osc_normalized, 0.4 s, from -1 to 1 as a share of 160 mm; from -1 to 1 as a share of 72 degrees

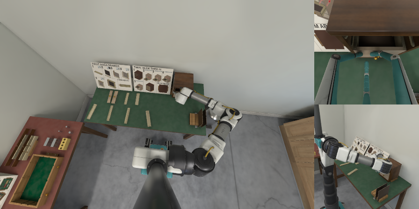R 634 -146 107, 58 0 -82, -41 -87 -28, 27, tips 0 -21 200, 17 9 200, -17 10 199. Base. Camera 36 -1 1180, 40 5 -92, 12 -99 0

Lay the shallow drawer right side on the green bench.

[-0.164, 0.003, 0.028, 0.000, 0.000, 0.000, 0.68, 0.000, 0.009, -0.001, 0.000, 0.000, 0.000, 0.000, 0.000, 0.000, 0.000, 0.000, 0.000]
